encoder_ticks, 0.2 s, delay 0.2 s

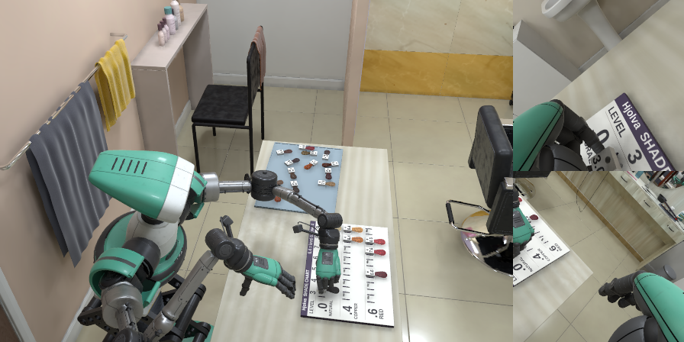R joints 123 55 -62 99 -86 97 -155, 502 -206 1171, 1 1 -100, 92 38 1, 96, tips 15 -12 123, 21 106 124, 4 106 125, -13 107 122, -28 104 102. L joints 93 34 -70 76 102 -73 -44, 606 78 888, 2 1 -100, -15 99 1, 11, tips 15 -28 124, 15 -64 125, 7 -45 62, -10 -43 56, -22 -42 51. Torso joints 160. Base. Camera 735 -1010 2191, -24 76 -61, 96 28 -2
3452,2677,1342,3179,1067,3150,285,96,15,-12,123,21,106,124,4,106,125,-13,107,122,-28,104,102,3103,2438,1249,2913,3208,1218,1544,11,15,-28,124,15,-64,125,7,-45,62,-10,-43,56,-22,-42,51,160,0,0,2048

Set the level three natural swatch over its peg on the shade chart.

3452,2677,1342,3179,1067,3150,285,96,15,-12,123,21,106,124,4,106,125,-13,107,122,-28,104,102,3096,2448,1241,2938,3178,1245,1568,0,16,-41,121,17,-53,122,7,-45,62,-10,-43,56,-21,-41,51,160,0,0,2048
